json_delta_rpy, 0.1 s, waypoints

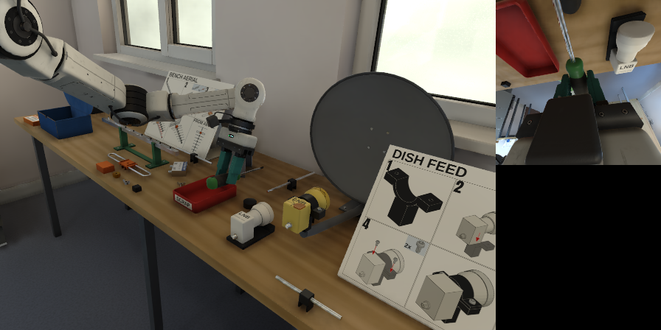R 712 -205 117, -37 4 -93, -13 -99 1, 33. Base. Camera 54 -773 526, 73 55 -39, 61 -79 2

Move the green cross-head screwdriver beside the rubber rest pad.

{"arm": {"position": {"x": -0.1, "y": 0.4, "z": 0.8}, "rotation": {"roll": 0.0, "pitch": -0.1, "yaw": 0.0}, "grip": 0.00}, "base": {"forward": -72.5, "left": -0.6, "turn_left": 0.3}}
